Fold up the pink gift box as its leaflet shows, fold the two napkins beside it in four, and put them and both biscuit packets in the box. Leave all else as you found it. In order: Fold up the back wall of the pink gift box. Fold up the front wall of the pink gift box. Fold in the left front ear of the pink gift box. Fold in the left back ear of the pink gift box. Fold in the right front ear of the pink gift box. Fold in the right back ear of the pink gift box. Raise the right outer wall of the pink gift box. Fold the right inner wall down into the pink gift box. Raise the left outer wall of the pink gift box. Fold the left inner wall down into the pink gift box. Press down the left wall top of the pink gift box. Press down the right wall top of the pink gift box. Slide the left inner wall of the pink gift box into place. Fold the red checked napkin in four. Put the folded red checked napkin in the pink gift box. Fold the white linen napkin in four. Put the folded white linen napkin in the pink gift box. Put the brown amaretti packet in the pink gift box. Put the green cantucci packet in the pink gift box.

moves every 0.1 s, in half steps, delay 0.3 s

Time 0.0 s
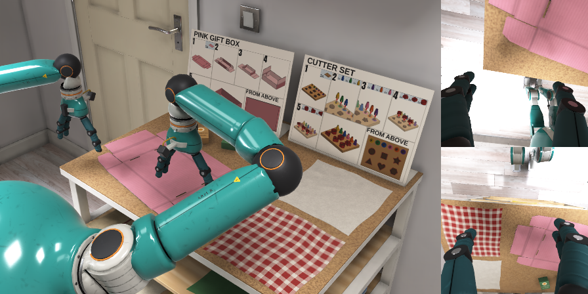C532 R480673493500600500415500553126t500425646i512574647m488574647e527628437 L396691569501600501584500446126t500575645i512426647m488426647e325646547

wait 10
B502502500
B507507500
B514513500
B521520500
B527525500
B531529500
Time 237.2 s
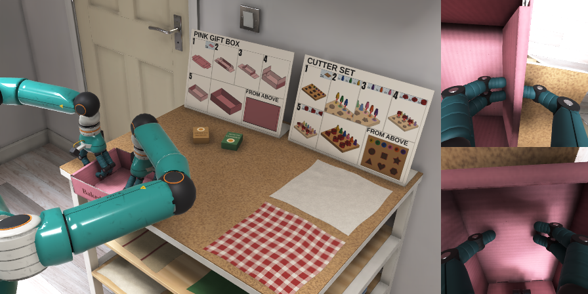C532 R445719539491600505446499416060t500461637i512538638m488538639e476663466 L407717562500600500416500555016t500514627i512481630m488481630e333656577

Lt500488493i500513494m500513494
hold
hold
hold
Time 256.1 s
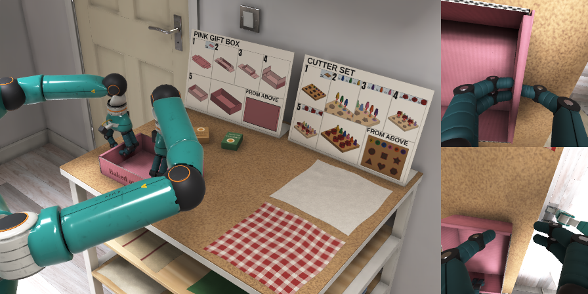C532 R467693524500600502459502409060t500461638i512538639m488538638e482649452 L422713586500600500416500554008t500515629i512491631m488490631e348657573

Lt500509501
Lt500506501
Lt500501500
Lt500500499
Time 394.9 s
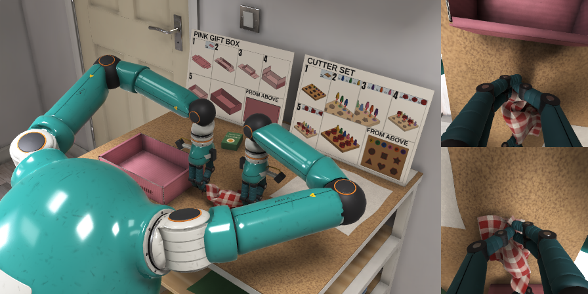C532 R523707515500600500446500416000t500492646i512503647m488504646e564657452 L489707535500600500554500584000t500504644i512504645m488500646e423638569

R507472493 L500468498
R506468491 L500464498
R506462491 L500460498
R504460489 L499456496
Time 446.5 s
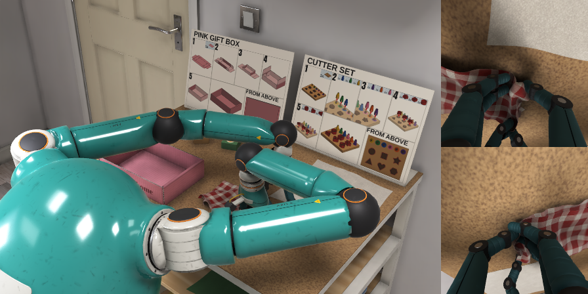C532 R524715504511598516438494578000t500499641i512498642m488506647e566652437 L538718523496600497584502446019t500521646i512485647m488484647e466659531

Lt500494500i500506500m500506500
L498506500t500494500i500506500m500506500
Lt500494500i500501500m500506500
L500504500t500494499i500501499m500506499
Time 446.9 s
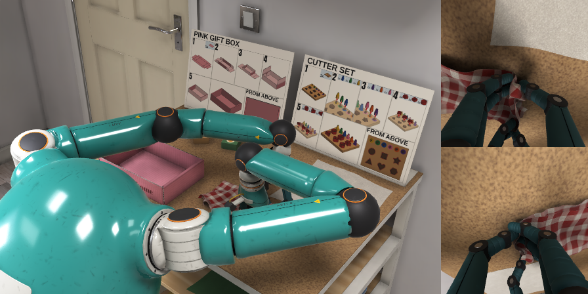C532 R524715504511598516438494578000t500499641i512498642m488506647e566652437 L537718524495600498584503446008t500515646i512490647m488490647e465658532

Lt500497499i500504499m500503499
Lt500491496i500509497m500508496
Lt500486493i500513495m500512494
Lt500483492i500514494m500514494
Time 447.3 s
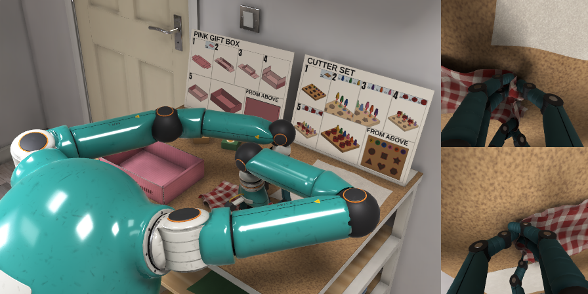C532 R524715504511598516438494578000t500499641i512498642m488506647e566652437 L537718524495600498584503446002t500511647i512491647m488494648e465658532

Rt500516490
hold
Lm500512494
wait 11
R498498502 L500496500
R499496504 L498490500
R499494506 L496484503
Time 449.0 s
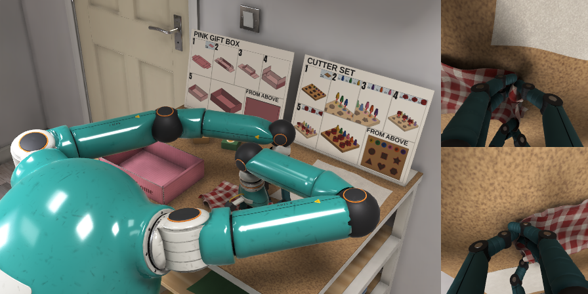C532 R524715504511598516438494578000t500499641i512498642m488507647e566652437 L537718524495600497584503446000t500509645i512496646m488496647e465658532

R498492509 L496480503
R496492509 L496476501
R498492509 L494474501
R498490511502498500500 L493470504
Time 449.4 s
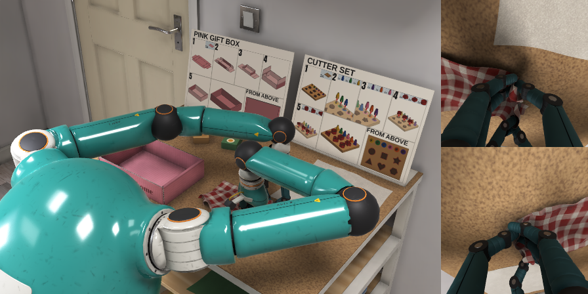C532 R524714505511598516438494578000t500499641i512498642m488507647e566652438 L536716524495600497584503446000t500509645i512497646m488496647e465657533

R494490511502496498500 L493468504
R494490511503494495500 L491466504498500500500
R495488513507490493500 L489464504
R495488513507488493500 L489462504498500500500
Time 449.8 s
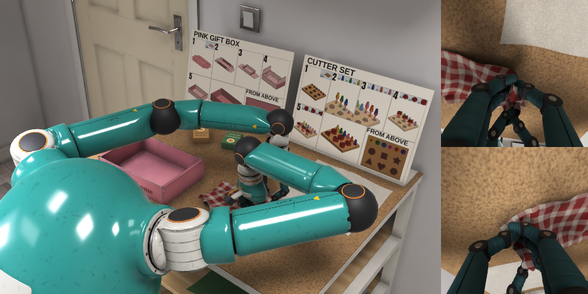C532 R523712507511598517437493578000t500499641i512498642m488507647e565652440 L535710525495600497584503446000t500509645i512497646m488496647e464654535

R493488514507488493500 L489462504
R493490514507490493500 L486466503496500501500
R495490513507490493500 L486470503
R494492511505492493500 L489472504498500498500
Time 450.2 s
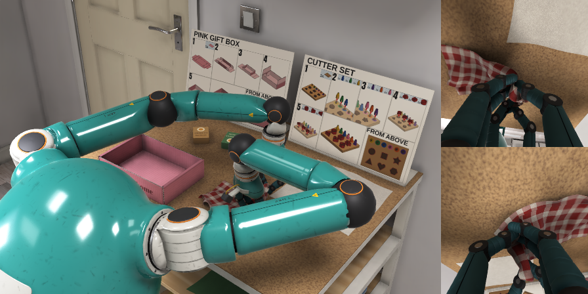C532 R522710510514596522432494573000t500499641i512498642m488507647e565651442 L533702525495600496584502446000t500509645i512497646m488496647e462650538

R496494509505492495500 L491474504
R496494509503492495500 L490478502498500500500
R497494507503494495500 L490480502
R497496507503496495500 L492482502498500500500
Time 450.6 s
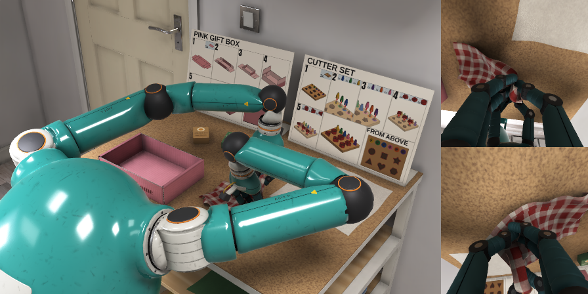C532 R521708513518594527426494568000t500499641i512498642m488507647e564651445 L530695526496600494584500446000t500509645i512497646m488496647e459646541

R497498507502496498500 L494486501
L496492501
hold
R500500500
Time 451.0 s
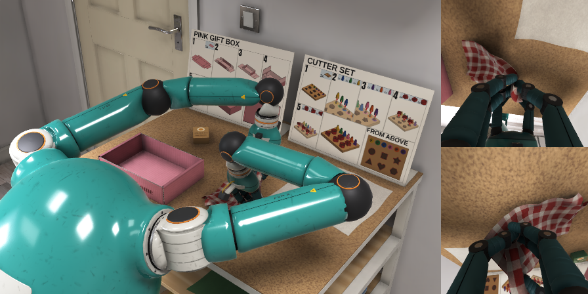C532 R520707514520593531423495564000t500499641i512498642m488507647e564650446 L528691526496600493584500446000t500509645i512497646m488496647e457644542

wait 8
L498500502
R497500505502498500500 L497500507500498500500 B499499498
R494500511 L495500513 B498499495
R491500518500496500500 L489498518500496500500 B498498492
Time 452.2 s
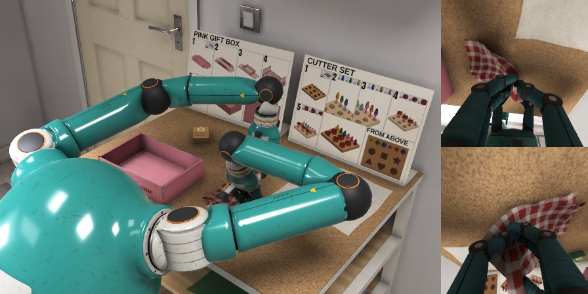C532 R520706515519593531423495564000t500499641i512498642m488507647e564650447 L528690526496600493584500446000t500509645i512497646m488496647e457643543

R489500525 L485498525500494500500 B497497489
R486502531500494500500 L484500532498494500500 B495496486
R484502534500492500500 L480500535500494500500 B494496483
R481500536500492500500e489496539 L477498539500494500500 B494495481
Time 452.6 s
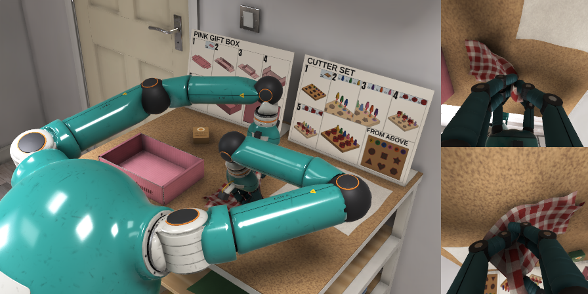C532 R519706515519593531423495563000t500499641i512498642m488507647e564651446 L527690527496600493585500447000t500509645i512497646m488496647e457643544

R478500543500492500500 L476500545500492500500 B494495480
R478502545500492500500 L475500548500492500500 B493495479
R479500547500492500500 L473500550500492500500 B493494478
R477500547500490500500 L471498549500490500500 B493494478
